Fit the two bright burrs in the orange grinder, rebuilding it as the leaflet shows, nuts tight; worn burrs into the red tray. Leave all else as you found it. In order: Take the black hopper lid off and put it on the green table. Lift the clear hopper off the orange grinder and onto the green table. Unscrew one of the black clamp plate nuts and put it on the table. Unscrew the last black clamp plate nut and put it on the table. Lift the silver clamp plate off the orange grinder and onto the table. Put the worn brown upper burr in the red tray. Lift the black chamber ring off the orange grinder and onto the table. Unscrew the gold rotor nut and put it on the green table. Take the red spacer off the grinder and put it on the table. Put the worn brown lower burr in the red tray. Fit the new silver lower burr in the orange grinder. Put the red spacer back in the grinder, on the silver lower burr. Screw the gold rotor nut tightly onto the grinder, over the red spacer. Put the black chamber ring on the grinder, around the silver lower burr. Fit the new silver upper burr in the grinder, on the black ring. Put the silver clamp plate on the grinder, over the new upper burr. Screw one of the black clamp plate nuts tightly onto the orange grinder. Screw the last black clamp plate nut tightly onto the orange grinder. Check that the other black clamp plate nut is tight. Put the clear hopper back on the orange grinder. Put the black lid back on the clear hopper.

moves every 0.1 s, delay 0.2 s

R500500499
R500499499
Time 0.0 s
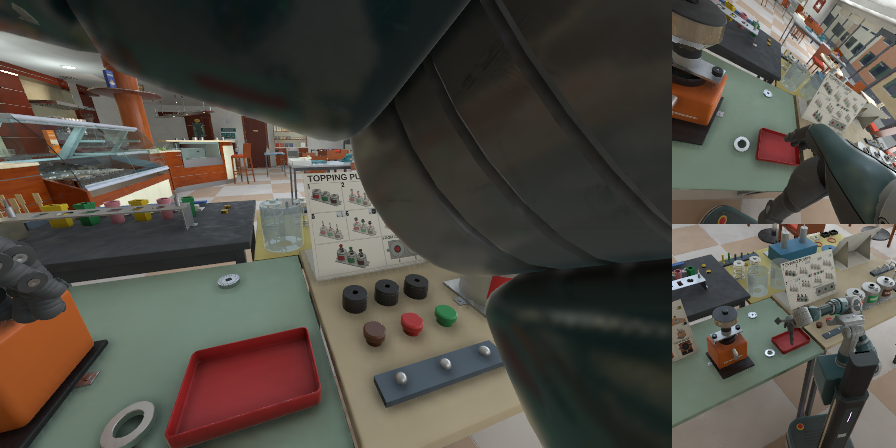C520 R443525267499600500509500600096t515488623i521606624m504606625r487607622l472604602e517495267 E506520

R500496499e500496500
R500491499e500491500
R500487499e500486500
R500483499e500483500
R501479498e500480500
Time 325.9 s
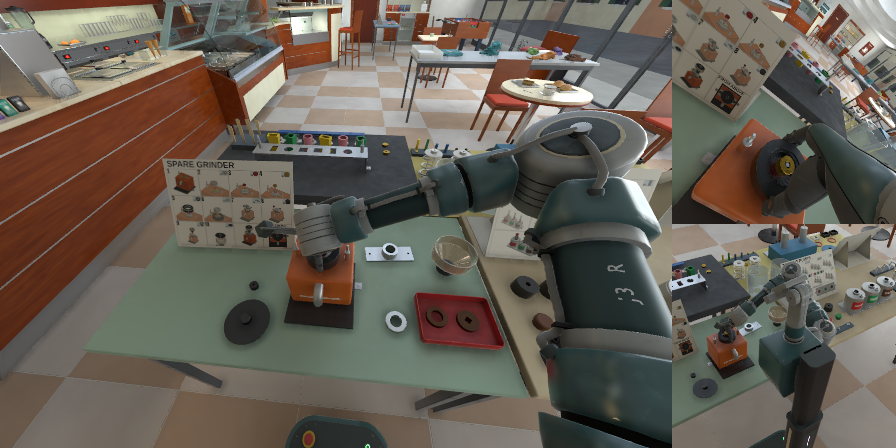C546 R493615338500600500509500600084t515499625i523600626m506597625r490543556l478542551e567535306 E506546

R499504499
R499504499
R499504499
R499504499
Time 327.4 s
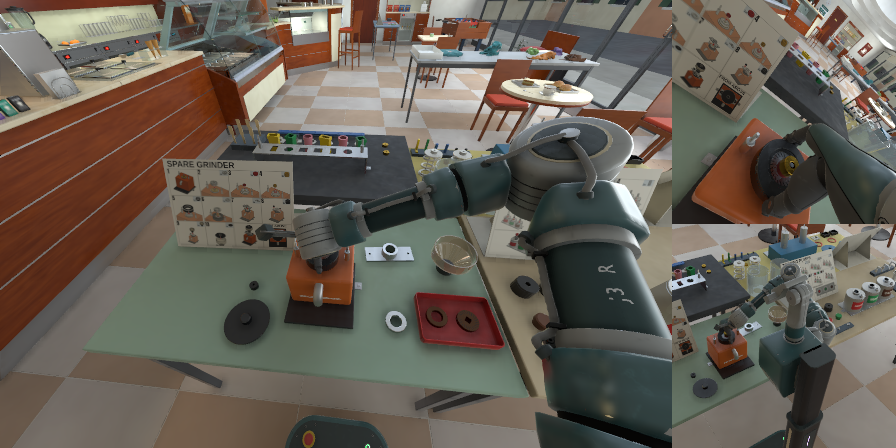C546 R492617339500600501509499600085t514499625i523600626m506597626r490543556l478542551e566536307 E506546

hold
R499499499500499500500t500499500i500501500m500502500
R499490499t500499500m500502500
R500480499t500497500m500503500
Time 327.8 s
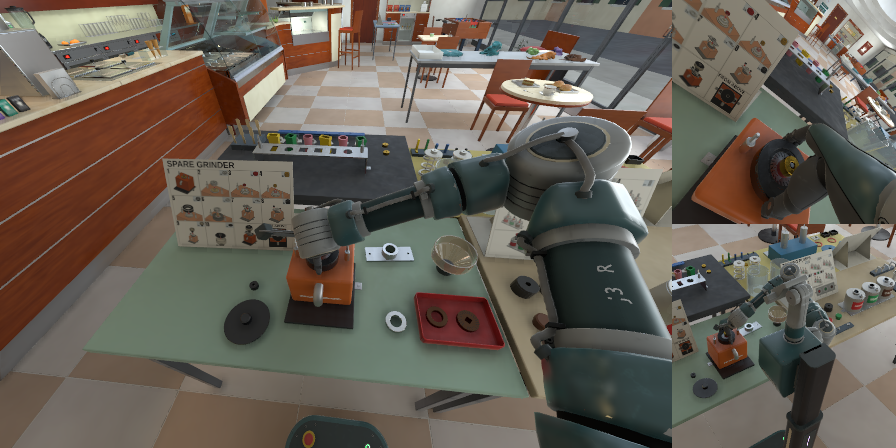C546 R492617339500600500509500600089t514497625i523603625m506599625r490543556l478542551e566536307 E506546

R502469499t500492499i500502500m500506500r500498503l500499501
R505465497500498500500i500503499r500498506l501498505
R516470495500493500500i500504499r500499505l500498504e526482484
R528481491499488500500t501497499r500500503l501499506e540487478
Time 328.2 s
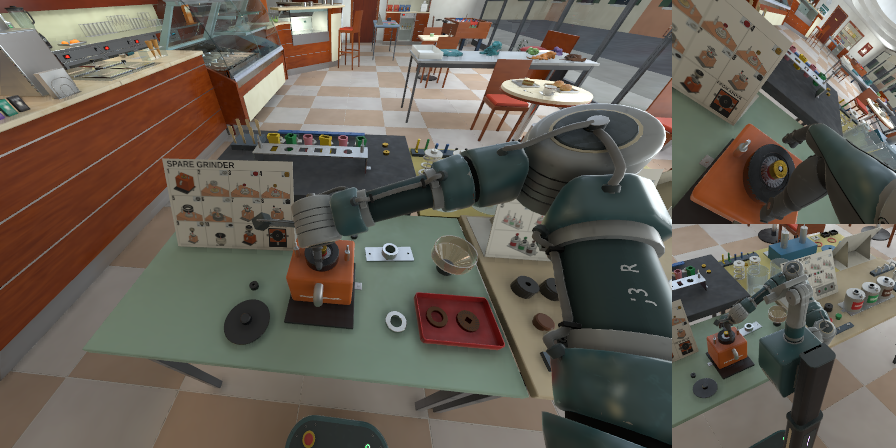C546 R493606338500600500508500600096t514491624i523603625m506605626r490541559l478541552e570531304 E506546

R540489487499481500500r500500502e556496469
R547494482500475500500r500500502l501499504e567504459
R550497478500471500500r500500502l500500502e570509449
R547500476500469500500r500500502e565513443
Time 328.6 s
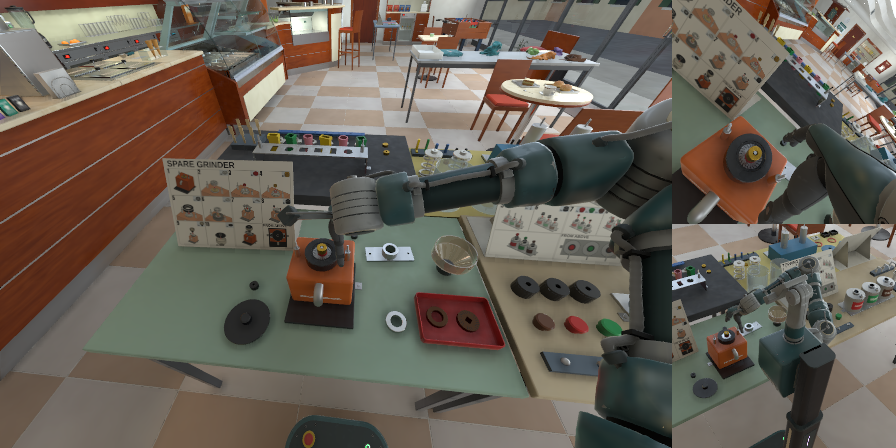C546 R508600334500600500483500599096t515488623i523604625m506606626r490541563l479539558e591528292 E506546

R539511477500471500500r500500502e550518449
R531523478500475500500e537522458
R525536480499480500500r500500502e527524468
R522543481499483500500e520525475
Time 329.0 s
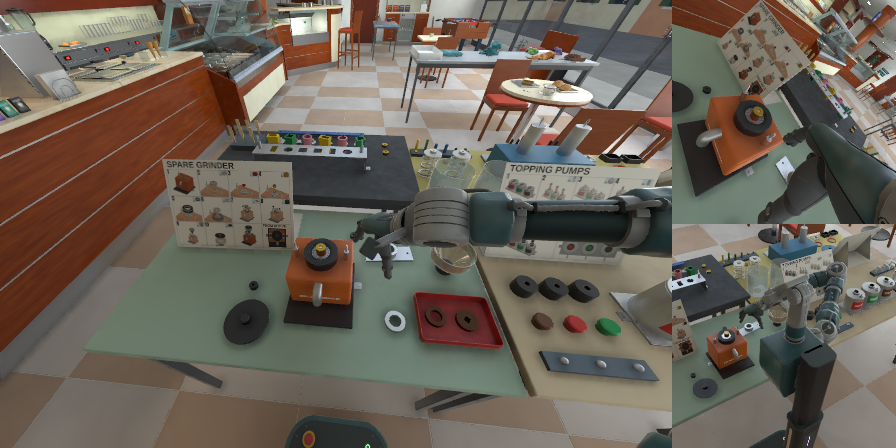C546 R525604325500600501446500584096t515488623i523604625m506606626r490541565l478539559e611534272 E506546

R521546482500485500500e519530476
R520546481500486500500e516532477
R519547480500487500500e514532477
R517546480500488500500e510528480
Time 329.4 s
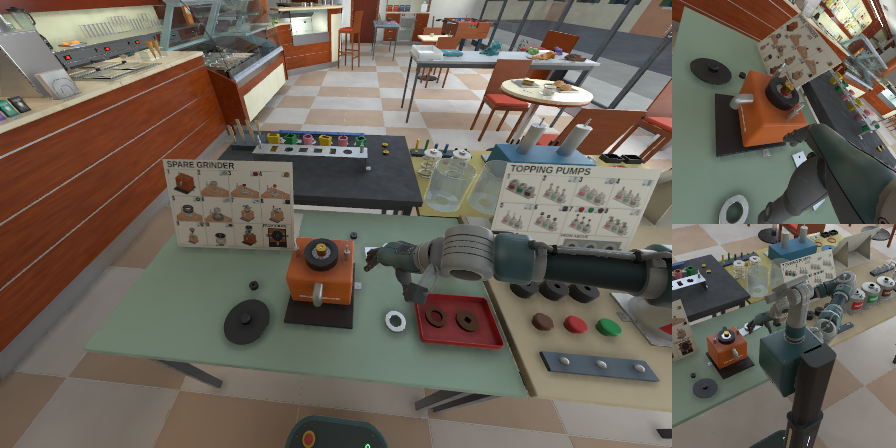C546 R534623317500600500428500570096t515488623i523604625m506606626r490541566l478539559e619546262 E506546

R515542483500491500500
R511537486500493500500
R507528491e501515494
R502520495500498500500e501512497
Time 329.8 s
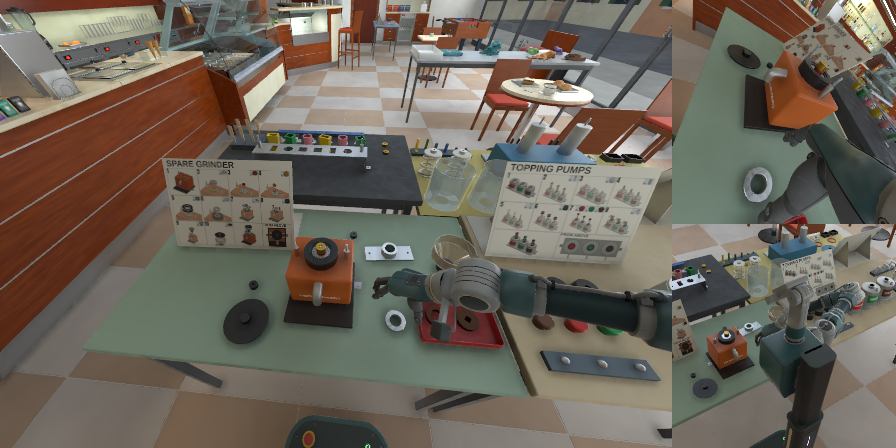C546 R541640311500600500419500559096t515488623i523604625m506606626r490541566l478539559e621554257 E506546

R500510497e500506499
R499503499
hold
hold
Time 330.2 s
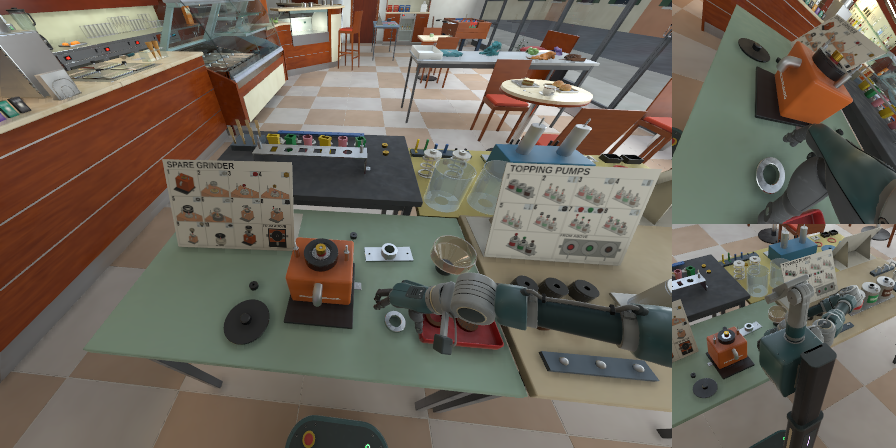C546 R542646309500600500418500558096t515488623i523604625m506606626r490541566l478539559e621559256 E506546

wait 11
Rt500505501i500499500
R499501499t500512502i500493501m500494500
R499504498t500516501i500489500m500489500
R499505498501500500500t500509500i501493499m500489499
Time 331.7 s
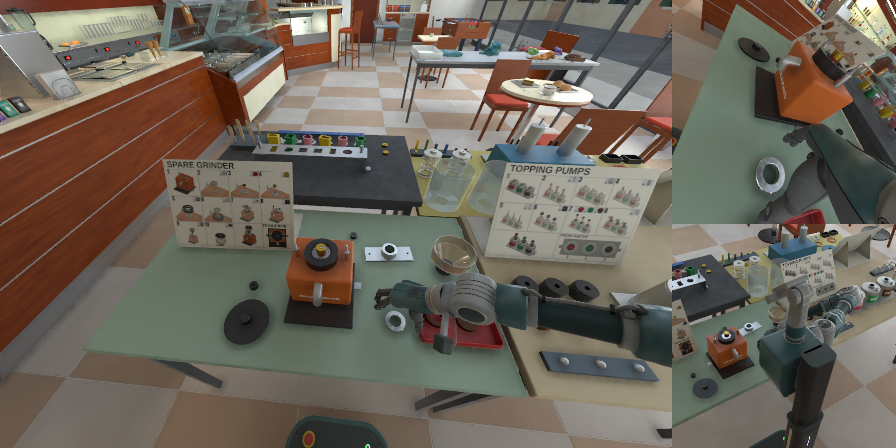C546 R542646309500600500418500558094t515493624i523599626m506605626r490541566l478539559e621558256 E506546

R499505499m500489500
R499505499t499502500m501495500
R499505499t499503500m501499500
R499505499t500510501i500496501m500498500r500500499
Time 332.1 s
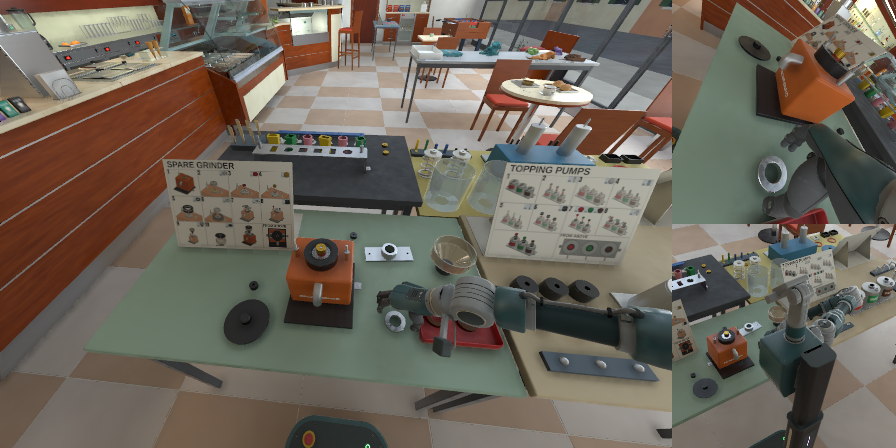C546 R542648309500600500418500558074t515502624i524592625m506591625r490541566l478539559e621560257 E506546

R499505499t500501500i500497500m500498500r500499500
R498505499
R498504499
R499504499
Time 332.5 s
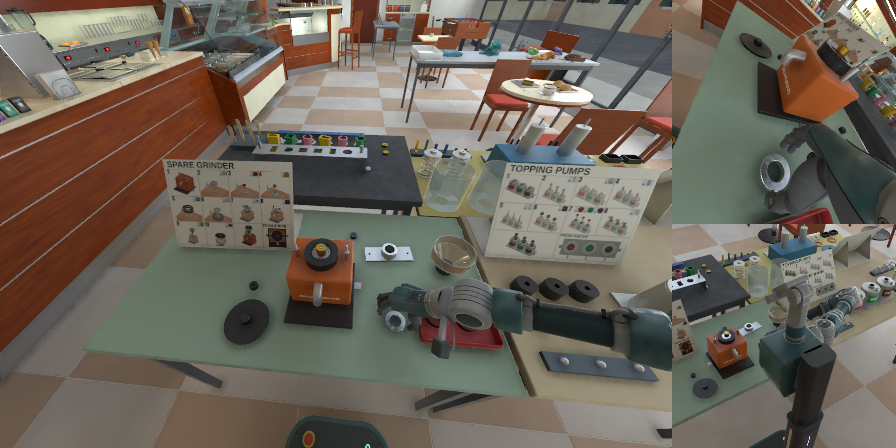C546 R542651309500600500418500558068t515507625i524589626m506590625r490540566l478539559e621561257 E506546

R499505499
R499505499
R498505499
R499505499
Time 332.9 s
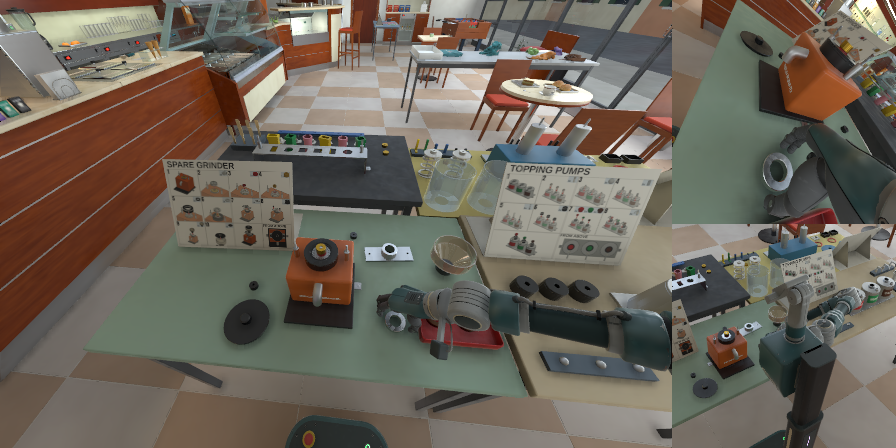C546 R542653309500600500418500558069t515505624i524589625m506589625r490540566l478539559e621562258 E506546

R499505499
hold
R499500499
hold
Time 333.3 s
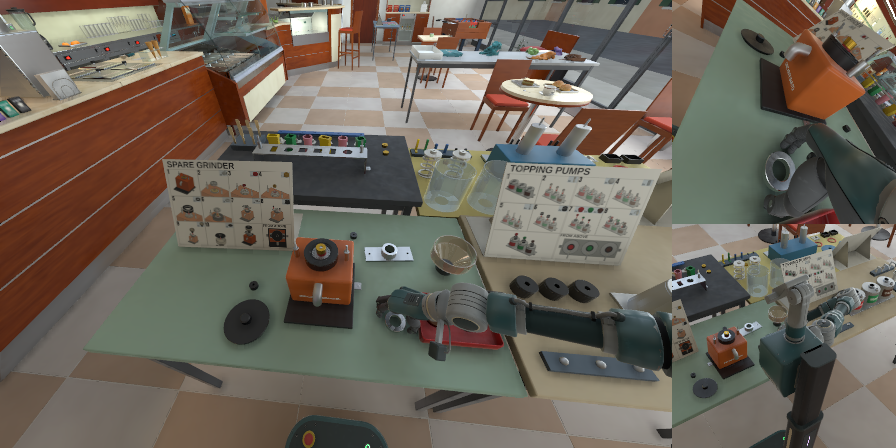C546 R542654309500600501418499558069t515505624i524589625m506589625r490540566l478539559e620563258 E506546

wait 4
Rt500501500i500499500m500499500
Rt500507500i500493500m500493500
R499499499t500512500i500488500m500488500
Rt500512500i500488500m500488500
Rt500502500i500499500m500499500
Rt501507499i499498499m500498499r500501498l501500499
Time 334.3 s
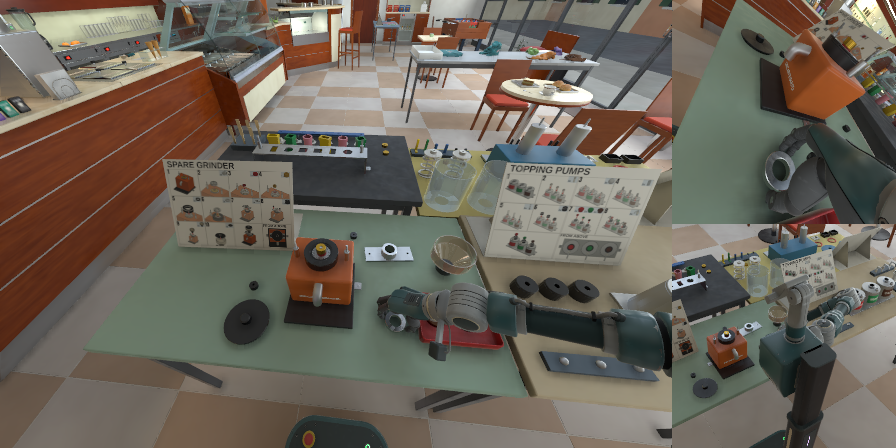C546 R542654309500600500418500558051t515514624i524579625m506580625r490540566l478539559e621563258 E506546

Rt501516497i499494499m500494498r500500497l501500497
Rt502521497i499490499m500491498
Rt501519497r500500497
R498493499t501520497i499487499m499488498r500500497l501500498
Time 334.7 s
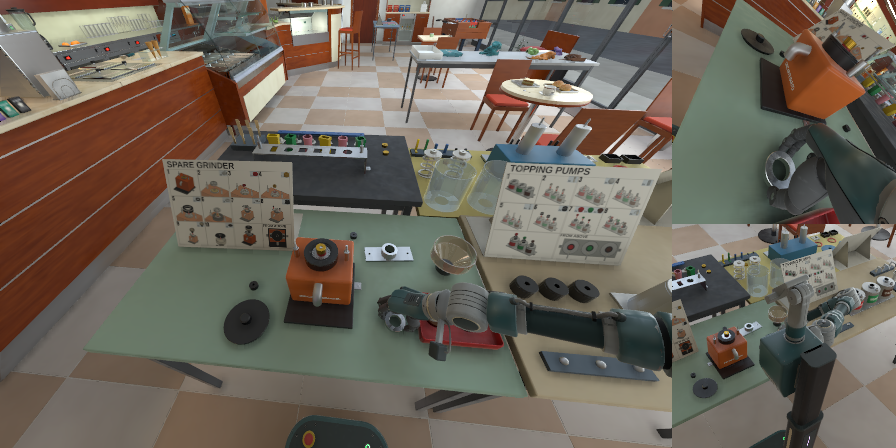C546 R542654309500600500418500558049t515516624i524580625m507580625r490540564l479540557e620563258 E506546

R498485499l501501498
R498472500t501521496r500500497l500501498
R497461502500501500500l500500498
R492454507500504500500m500490498r500501497l500500498
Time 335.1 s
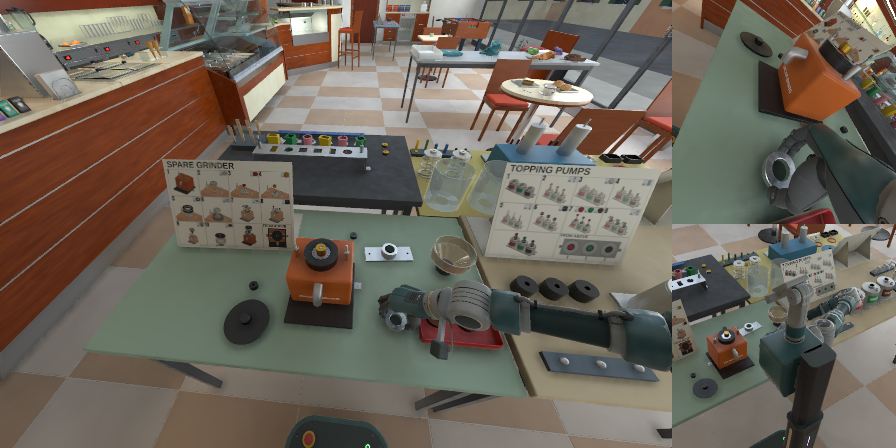C546 R542650309500600500418500558048t515515624i524578625m506579625r490540561l479540555e621561257 E506546

R485454513500507500500
R479456518499510499500r500501498l500501498e494487515
R477457521499513499500e491485523
R475457521500515500500e489484525
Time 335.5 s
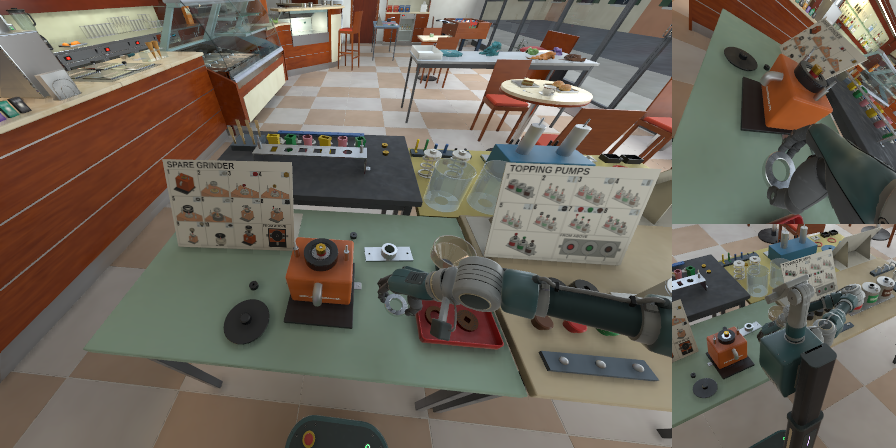C546 R539632313500600501423499563048t515515624i524578625m506579625r490541558l479540553e622556255 E506546

R475457520501517500500t501522496r500501499l500501499
R474457519500518500500
R472456519500519500500
R468462520500522499500r500501499
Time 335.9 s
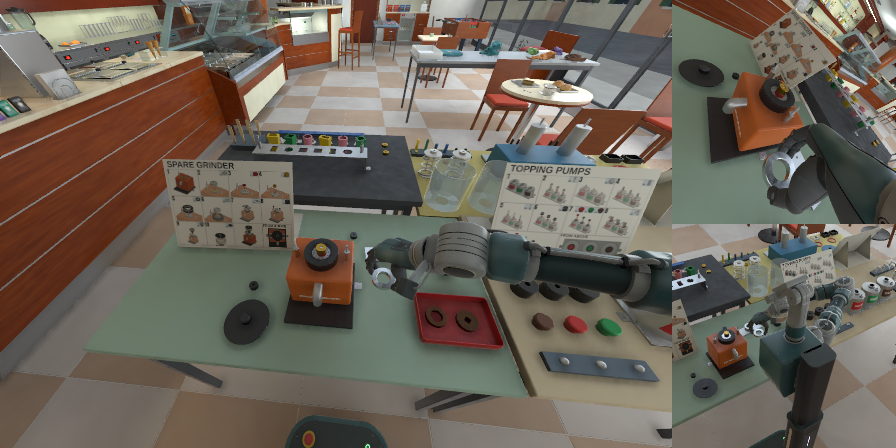C546 R528612323500600500441500581048t515516624i524578625m506579625r490541557l478542551e616548269 E506546

R463469520500525499500e462479546
R457480521500528499500e451480551
R453488521501529500500e440484551
R451494518501527500500e436490546
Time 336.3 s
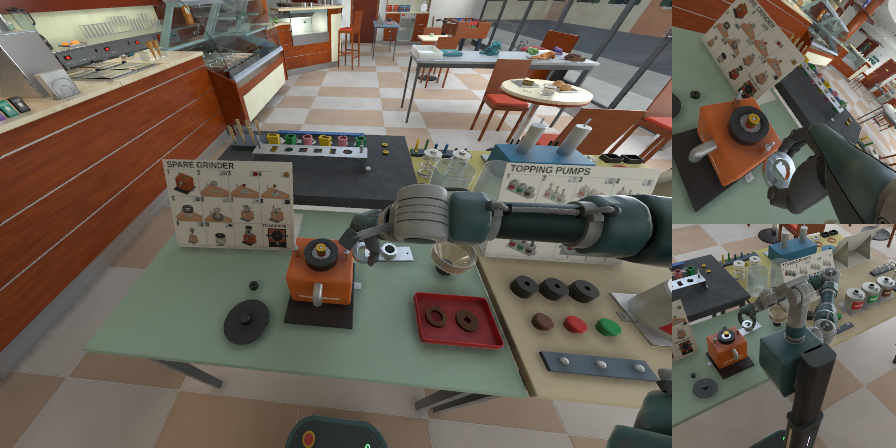C546 R514600332500600500472500596048t515516624i524578625m506579625r490542556l478542551e600540287 E506546

R453497515501524500500e438494538
R463504509500517500500e449501527
R474513505500510500500e466506517
R487518502500505500500
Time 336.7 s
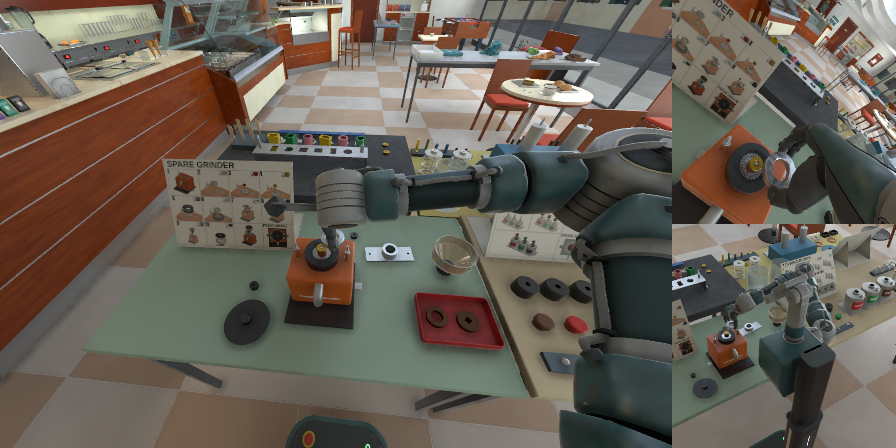C546 R496599338500600500505500600048t515516624i524578625m506579625r490542556l478542551e577537303 E506546

R494517500
R498511499
hold
hold
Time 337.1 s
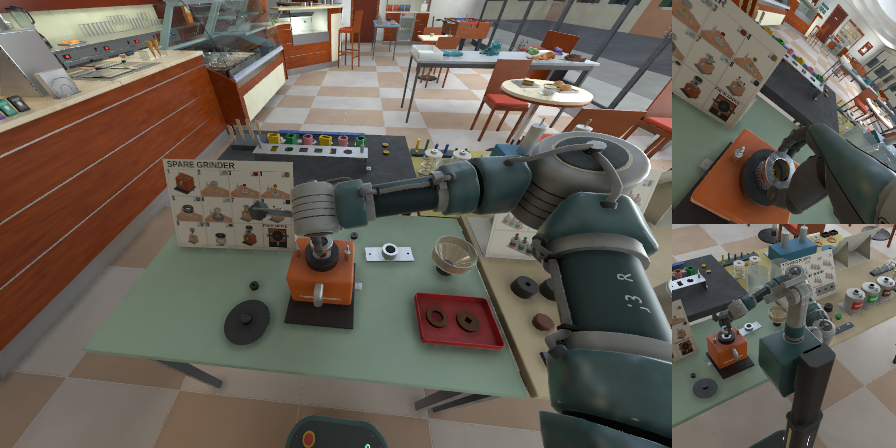C546 R493606339500600500509500600048t515516624i524578625m506579625r490542556l478542551e571540306 E506546

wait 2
R498500500
R497501500
R497503500
R498504499
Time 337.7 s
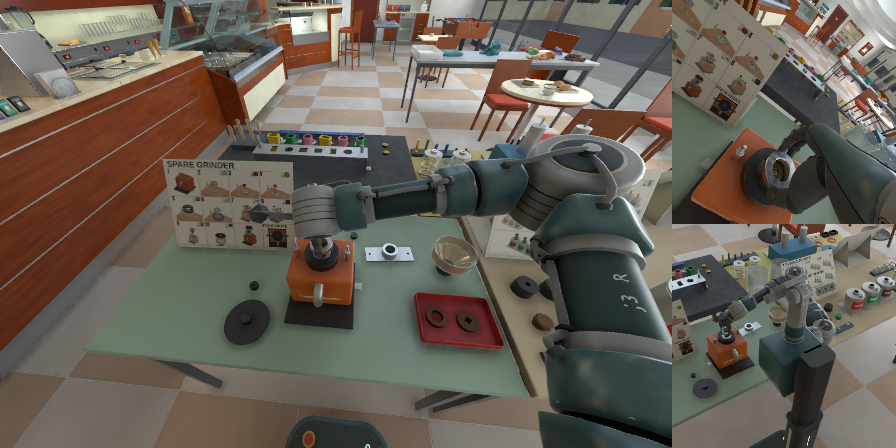C546 R492606339500600500509500600048t515516624i524578625m506579625r490542556l478542551e571541306 E506546

R499505499
R500505499
R500504499
R499504499
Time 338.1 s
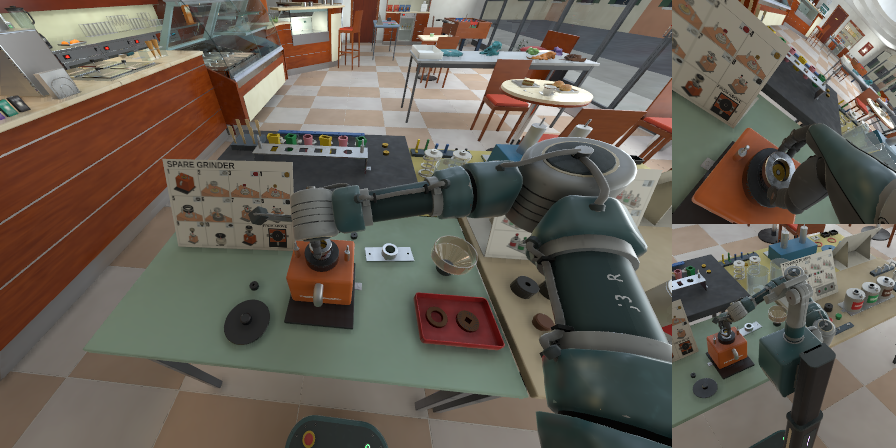C546 R492608339500600500509500600048t515516624i524578625m506579625r490542556l478542551e571542306 E506546

R499505499
R499505499
R499504499
R499504499
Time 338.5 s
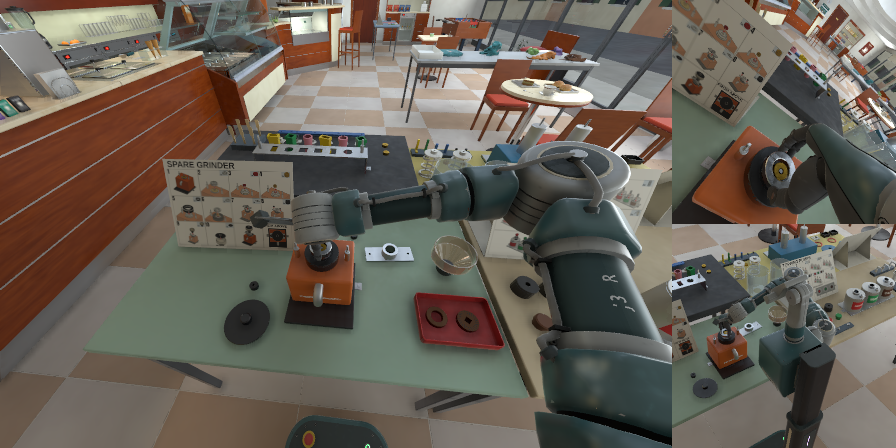C546 R492610339500600500509500600048t515516624i524578625m506579625r490542556l478542551e571544307 E506546

R499504499
R499504499
hold
R499499499
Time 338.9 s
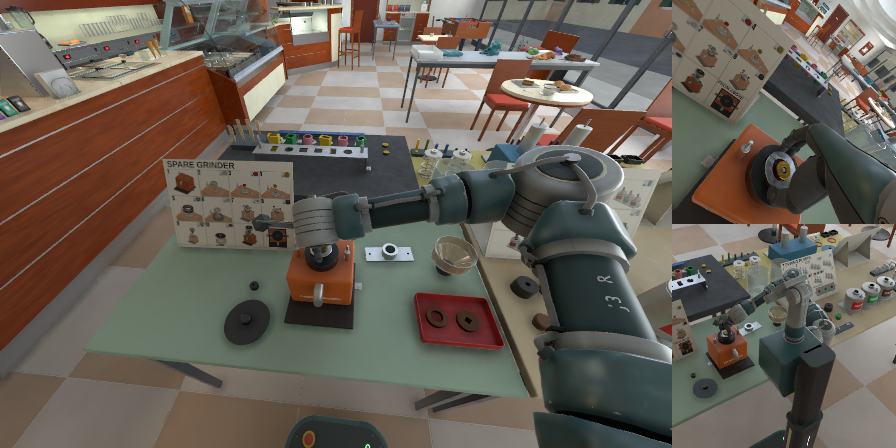C546 R492612339500600500509500600048t515515624i524578625m506579625r490542556l478542551e570545307 E506546

hold
hold
hold
hold
hold
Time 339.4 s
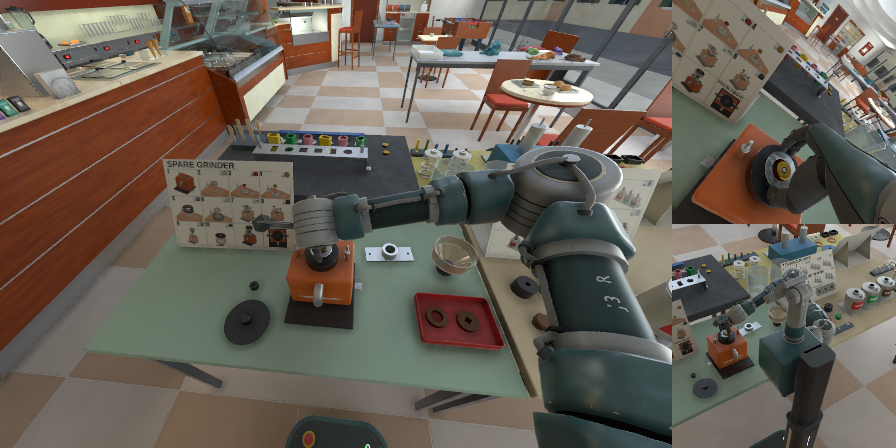C546 R492612339500600500509500600048t515515624i524578625m506579625r490542556l478542551e570545307 E506546

Rt501521496i499490498r499501500
R499500499500501500500t500510499i499495499m500495499
Rt500499500i500501500m500500501r500499500
Rm500501500r501499500
R499498499t500499500i500502500m500502500
R499490499t500499500i500502500m500503500
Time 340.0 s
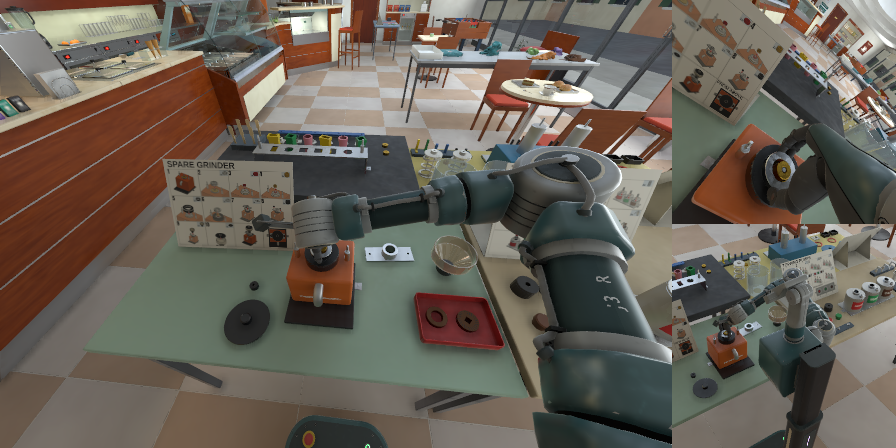C546 R492612339500600500510500600051t514513624i524579625m506579626r490542556l478542551e570545307 E506546

R500481500t500497500i500504500m500504500
R504475502t500492500i500508500m500509500r500498502l500499501
R510474505t500492500i500508500r499499506l501498505
R522481510i500506500l500498504
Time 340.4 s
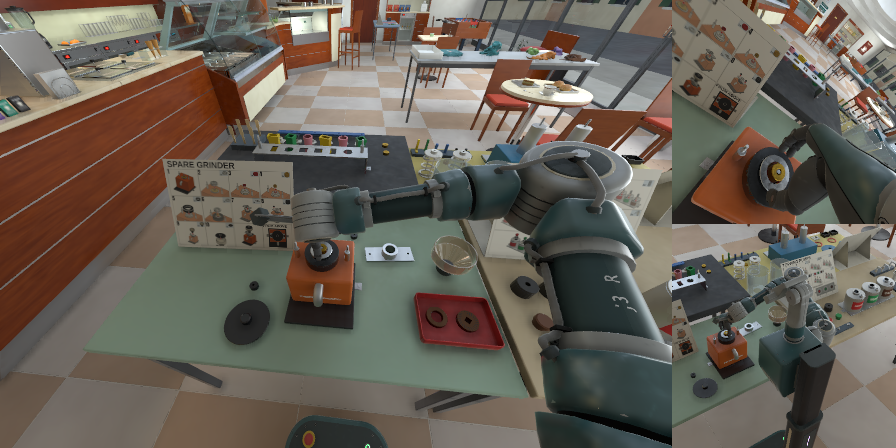C546 R493605340500600500510500600059t514510624i524583625m506584626r491541556l478542551e572542306 E506546

R534490516t501497500r500500504l501498504e531495485
R543499520r500500502l500499504e535501482
R545505521r500500502l501500504e534503481
R542516520r500500502
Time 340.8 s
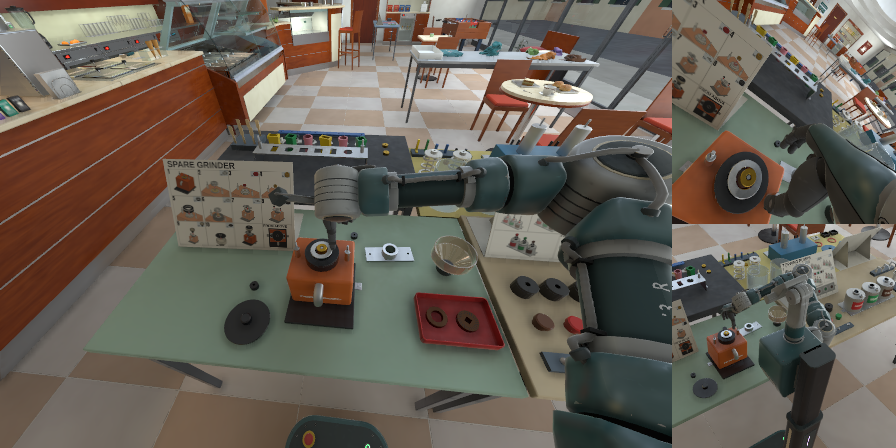C546 R506601346500600500510500600070t515504624i524589625m506589625r490540562l479539556e583539300 E506546

R538526518r500500502
R534535516r500500502l500500501
R533538516
R532539515
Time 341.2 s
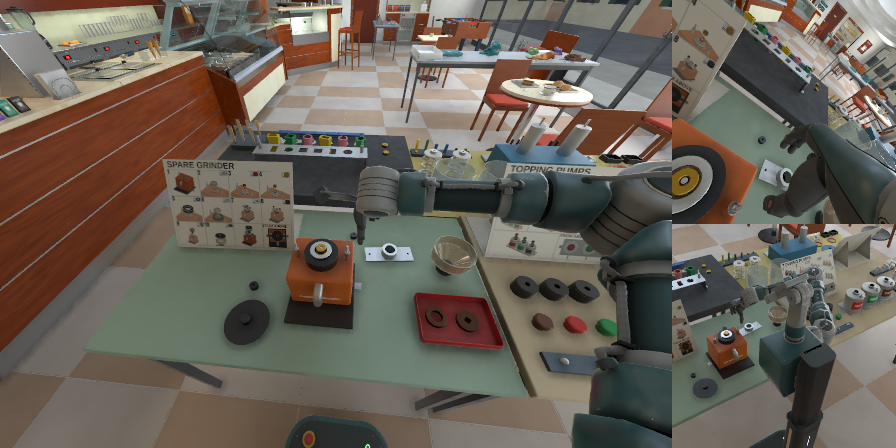C546 R522610354500600500510500600071t515504624i524589625m506590625r490540565l479539559e594545294 E506546

R532539515501500500500e513519490
R532539515e511517491
R532539515
R529535513
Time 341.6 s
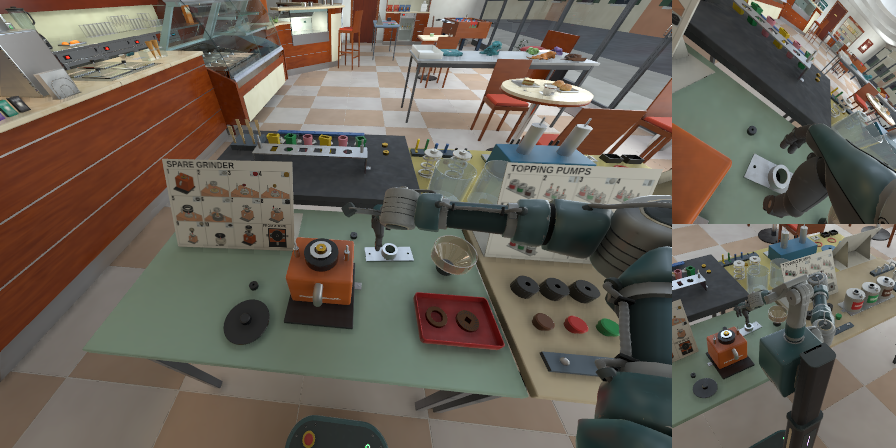C546 R536626360500600500510500600071t515504624i524589625m506590625r490541566l479539560e599553290 E506546

R524532510
R516524507
R509516504
R504507502
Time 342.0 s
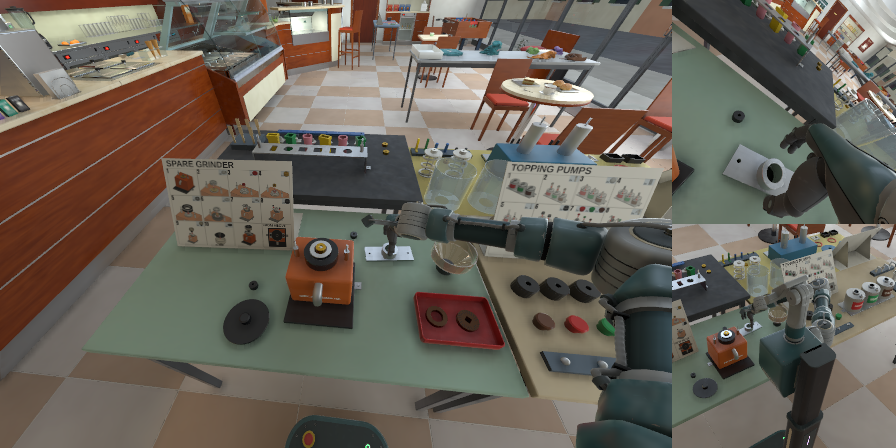C546 R546639365500600500509500600071t515504624i524589625m506590625r490541566l479539560e601560288 E506546

hold
hold
hold
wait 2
R498499500
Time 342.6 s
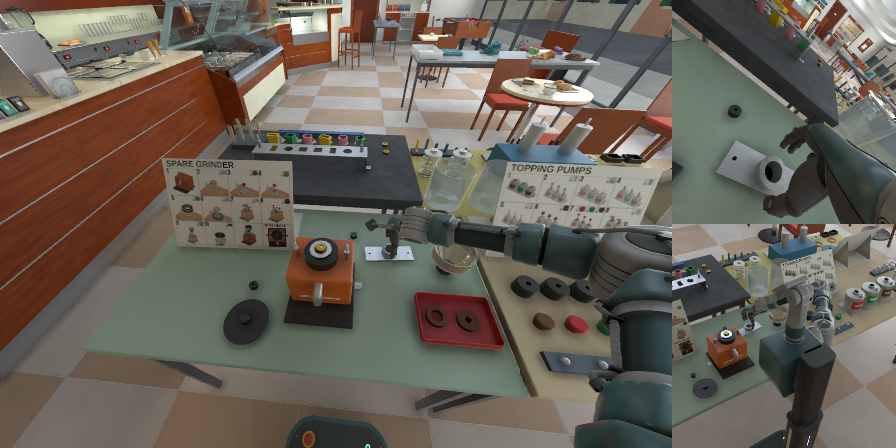C546 R548641366500600500510500600071t515504624i524589625m506590625r490541566l479539560e601561288 E506546

Re498497502
hold
R499499499
hold
hold
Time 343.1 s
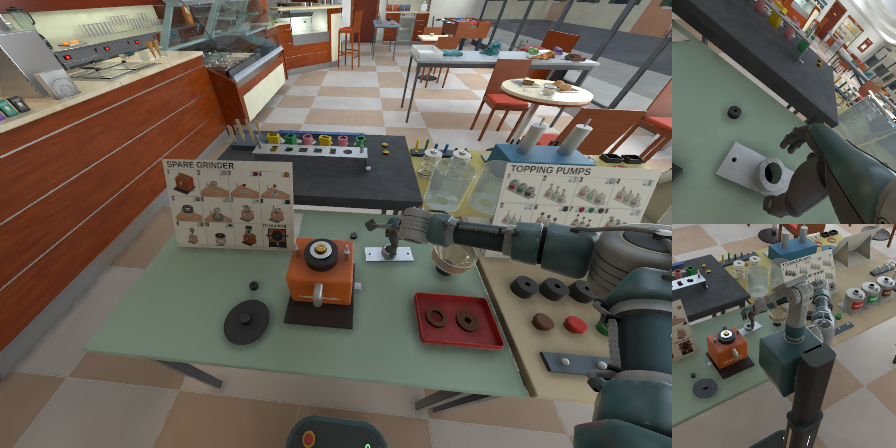C546 R547642366500600500510500600071t515504624i524589625m506590625r490541566l479539560e600560288 E506546

R500501499t500507500i500497500m500496500l500500499
R501503500t500502500i500499500m500499500l501500500
R501505500t500510500i500495500m500495499r500500499l500500499
R499505499t500498500i500501500m500501500r500500501l500500501
R498504499
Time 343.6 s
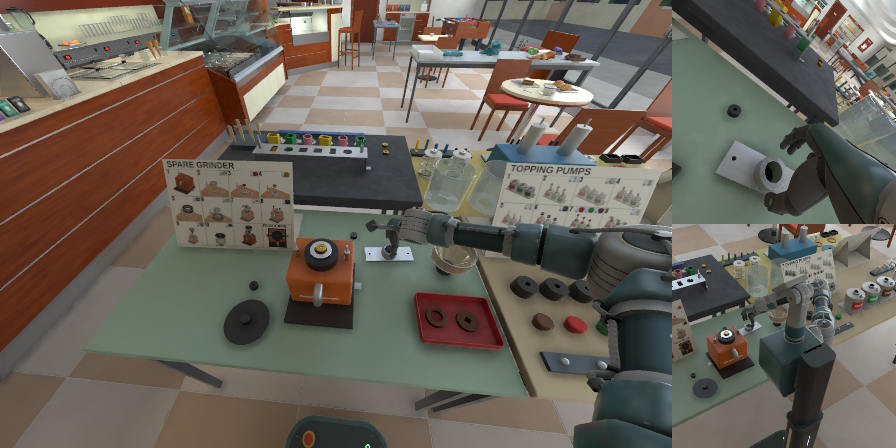C546 R548643366500600500510500600064t515508625i524587625m506587625r490541565l479539559e600561288 E506546

R499504499
R499504499
R499505499l500500499
R499505499
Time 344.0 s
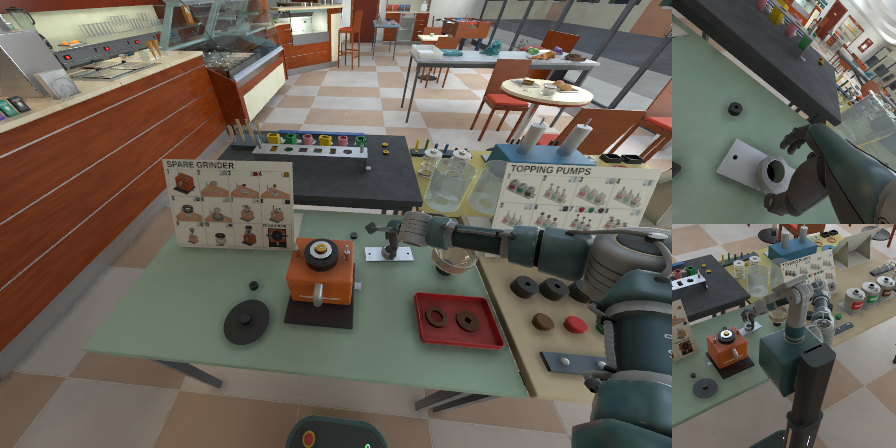C546 R548645366500600500510500600067t515506625i524588625m506588625r490540566l478539560e600562288 E506546

R499505499
R499504499
R499504499
R499504499
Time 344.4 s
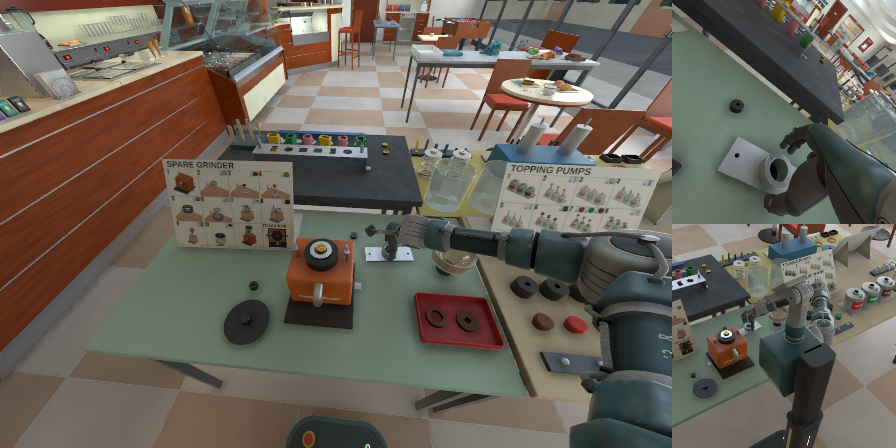C546 R548647366500600500510500600067t515506625i524588625m506588625r490540566l478539559e600564289 E506546

R499505499
R499505499
R499504499
R499502500
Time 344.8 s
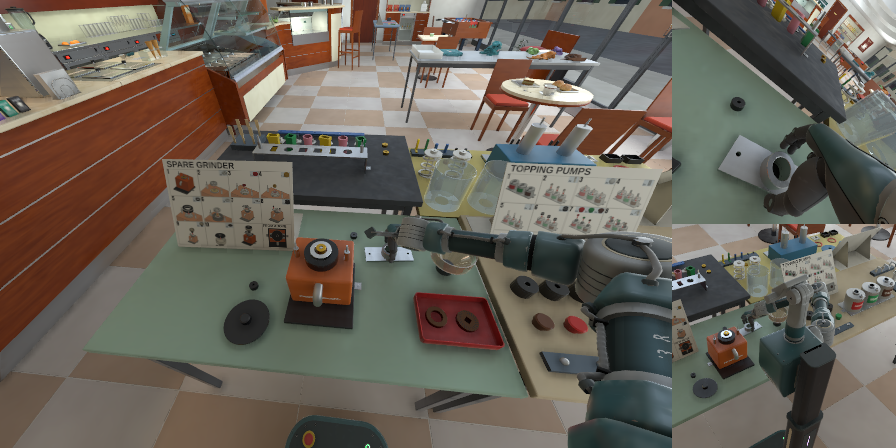C546 R548649366500600500510500600067t515506625i524588625m506588625r490540566l478539559e599565289 E506546

hold
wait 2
Rt500505500i500495500m500494500
Rt500510500i500489500m500489500
Rt500511500i500488500m500488500
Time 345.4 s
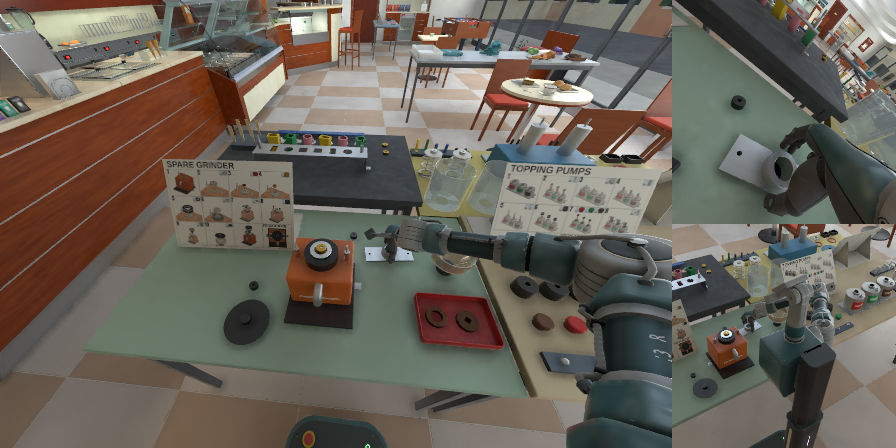C546 R548650366500600500510500600067t515506625i524588625m506588625r490540566l478539559e599566289 E506546

Rt500511500i500488500m500489500
Rt500508500i500495500m500495500
Rt500503499i500498499m500498499r500500499
Rt501514497i499494498m500493497r500500497l501500498
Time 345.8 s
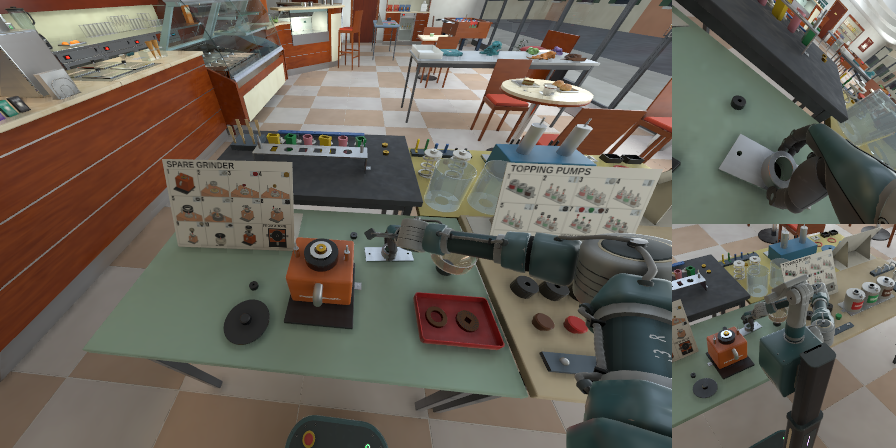C546 R548650366500600500510500600046t515515625i524576626m506576626r490540566l478539559e599566289 E506546

Rt502525494i498488497m500488496
R499494499t502528494i498486498m500487496r500500497l501501497
R499485499t502529493i499485498m500485496r500500497
R498471499r500500497l501500498e504482499
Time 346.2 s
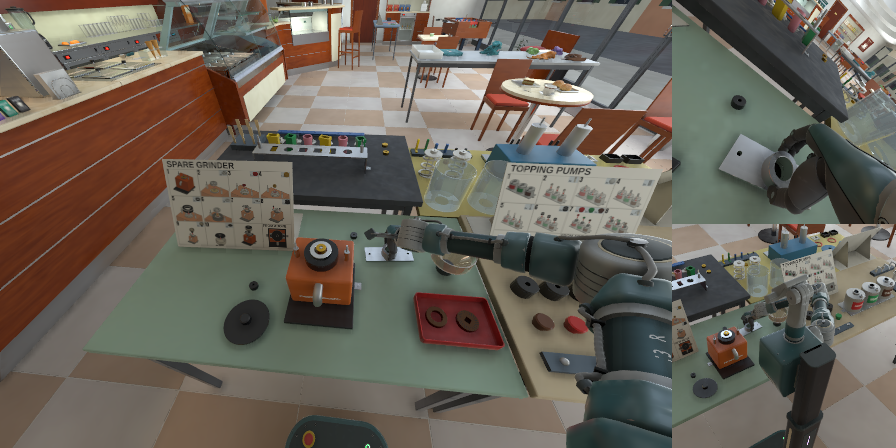C546 R548650366500600500510500600044t516517624i524576625m506576625r490540564l479540557e599565289 E506546

R496458497i499485497r500500497l500500498
R492450495i498485497r500500497l500500498
R487447493
R483447492r500501497l500501498e501474499
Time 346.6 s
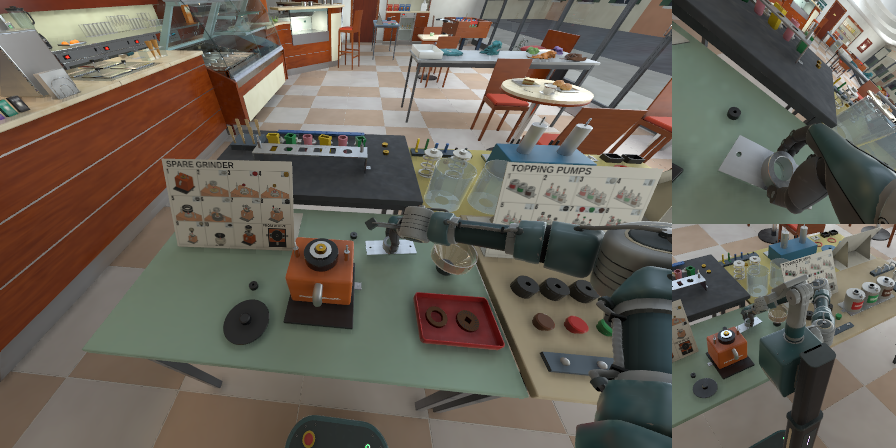C546 R546635365500600501510499600044t516517624i524575625m506576625r490540560l479540554e602557287 E506546

R481446491e499473500
R477450488499501500500e496475502
R471459484499502499500r499501498l500501498e490480507
R463466482500502499500e484481512
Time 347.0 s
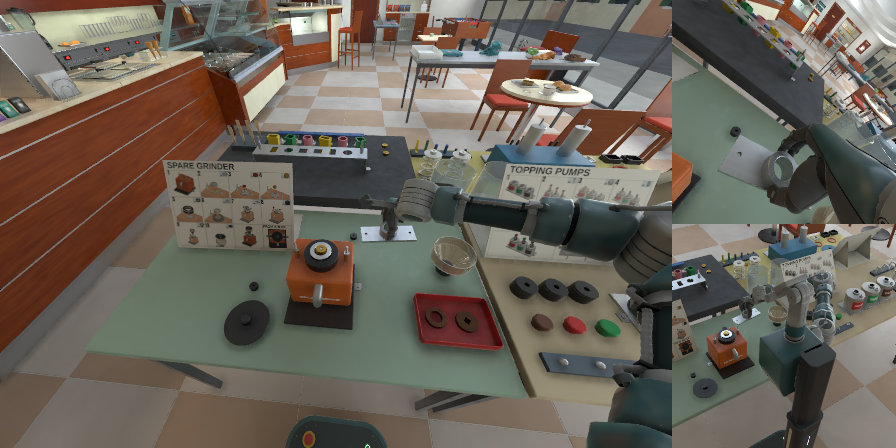C546 R539614361500600500510500599044t515517624i524575625m506575625r490541557l479541552e601547287 E506546

R457472479500502500500
R454475477500503500500
R453477476500503500500
R453479476500503499500e468485519
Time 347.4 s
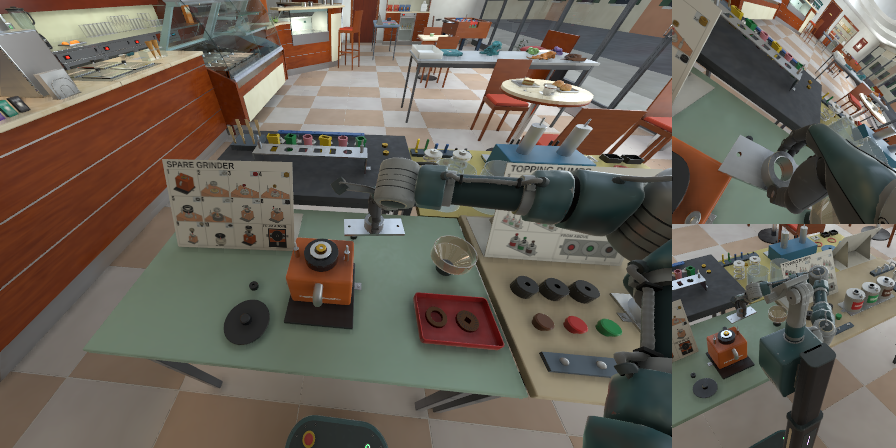C546 R523602354500600500514500599044t516517624i524575625m506575625r490542556l478542551e594540293 E506546

R453481476499503500500e465483518
R453483476499502500500
R456486478500502500500
R464494482
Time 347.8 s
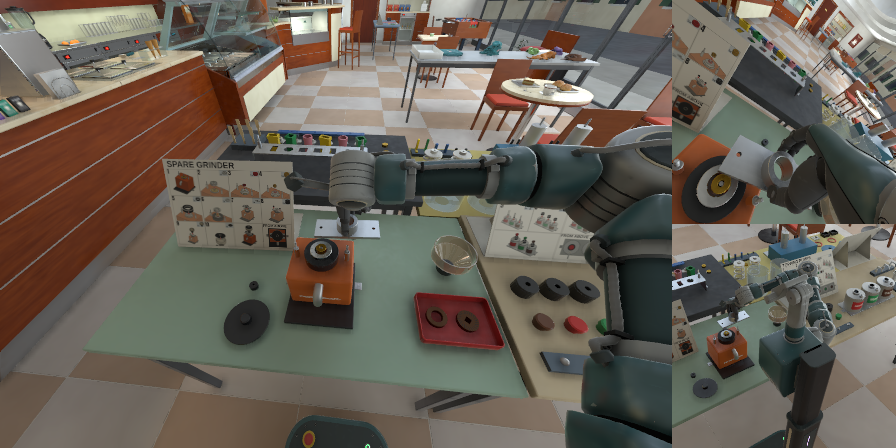C546 R504594344500600500518500598044t516517624i524575625m506575625r490542556l478542551e580534301 E506546

R475505487500501500500
R486514492
R494516496
R497513498
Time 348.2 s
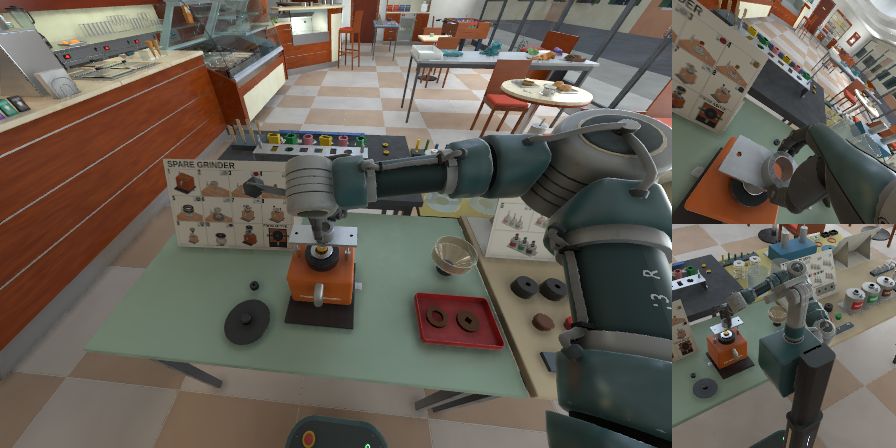C546 R493596339500600500519500598044t516517624i524575625m506575625r490542556l478542551e570534305 E506546

hold
hold
hold
hold
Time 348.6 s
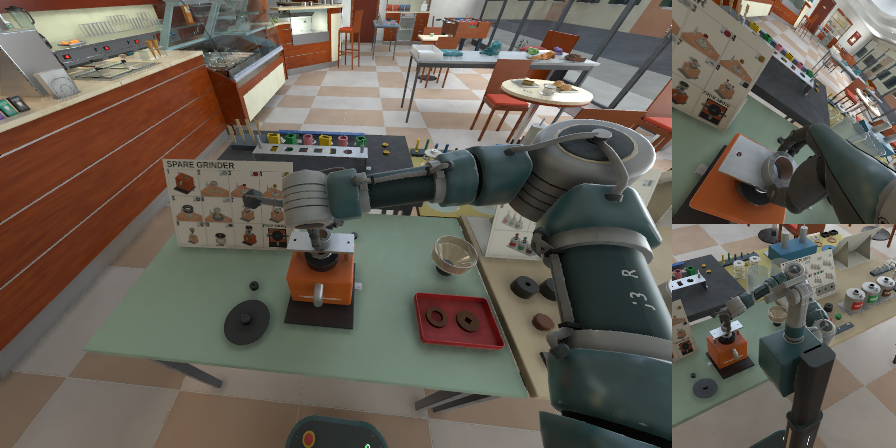C546 R493599339500600500519500598044t516517624i524575625m506575625r490542556l478542551e569536306 E506546

R499499500500501500500
R498500501
R498502501500501500500
R498503500
R499504499
R499504499
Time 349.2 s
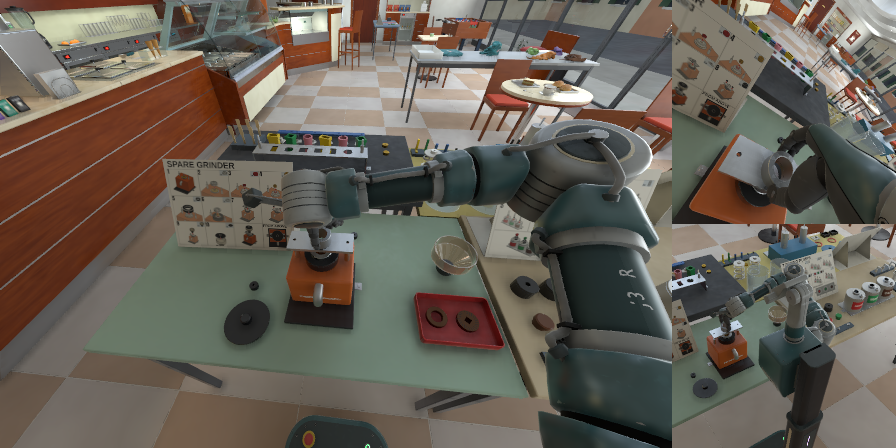C546 R493600339500600500521500598044t516517624i524575625m506575625r490542556l478542551e569537306 E506546

R499504499e499499500
R499504499
R499504499
R499504499
